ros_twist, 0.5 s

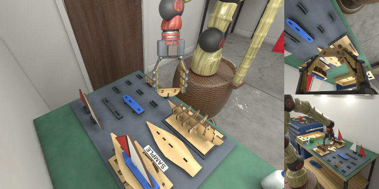R 449 164 963, 20 34 -92, -87 50 -1, 90. Base. Camera 765 501 1361, -36 -63 -69, -85 52 -4

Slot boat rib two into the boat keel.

twist: {linear: {x: -0.045, y: 0.262, z: -0.001}, angular: {x: 0.01, y: 0.00, z: 0.87}}
gripper: {position: 0.080}
cmd_vel: {linear: {x: 0.000, y: 0.000}, angular: {z: 0.000}}
